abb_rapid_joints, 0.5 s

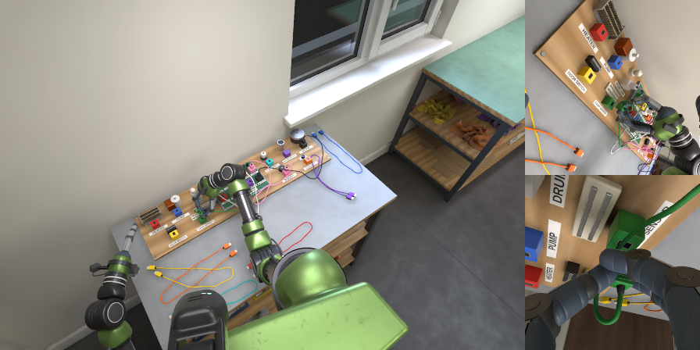R joints 13 30 80 50 -83 157, 664 -201 876, -10 51 -85, -89 -43 -16, 0, tips 0 -5 143, 12 -1 143, -12 20 148. L joints -7 -2 136 39 -50 144, 564 69 1028, 69 -37 -62, 44 -47 77, 126, tips 0 76 145, 12 -74 147, -12 -74 146. Torso joints 537. Base. Camera -46 -36 1995, 51 -33 -79, -57 -82 -2
T_ROB_R: MoveAbsJ [12.9,30.0,80.3,50.2,-82.8,156.9], vmax, fine, tool0;
T_ROB_R: g_MoveTo 0.0;
T_ROB_R: Set_thumb [0.0,-4.7,142.9];
T_ROB_R: Set_index [11.5,-0.7,142.6];
T_ROB_R: Set_middle [-11.5,19.5,147.9];
T_ROB_L: MoveAbsJ [-6.8,-1.8,135.8,39.4,-50.1,143.8], vmax, fine, tool0;
T_ROB_L: g_MoveTo 126.1;
T_ROB_L: Set_thumb [0.0,75.6,145.2];
T_ROB_L: Set_index [11.5,-73.7,146.5];
T_ROB_L: Set_middle [-11.5,-73.7,146.5];
Set_torso [537.1];
Set_base [0.0,0.0,0.0];

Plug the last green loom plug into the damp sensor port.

T_ROB_R: MoveAbsJ [12.6,32.0,75.1,50.7,-84.0,153.9], vmax, fine, tool0;
T_ROB_R: Set_thumb [0.0,9.3,135.9];
T_ROB_R: Set_index [11.5,-6.0,139.7];
T_ROB_R: Set_middle [-11.5,-1.6,139.9];
T_ROB_L: g_MoveTo 125.9;
T_ROB_L: Set_thumb [0.0,75.5,145.2];
T_ROB_L: Set_index [11.5,-73.6,146.6];
T_ROB_L: Set_middle [-11.5,-74.2,146.4];
